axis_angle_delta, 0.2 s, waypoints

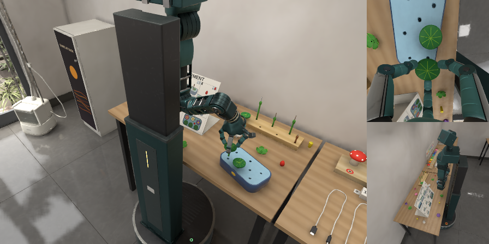R 74 -270 131, 1 0 -100, -72 69 -1, 49, tips 0 -33 152, 28 16 152, -28 16 152. Base. Camera -672 -555 845, 64 47 -61, 60 -80 1

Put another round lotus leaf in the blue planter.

position: 0.0 0.0 -0.5; gripper: 3.4; thumb: 0.0 1.0 -0.3; index: -1.3 -0.7 -0.5; middle: 1.3 -0.7 -0.5
base: 0.0 0.0 0.0
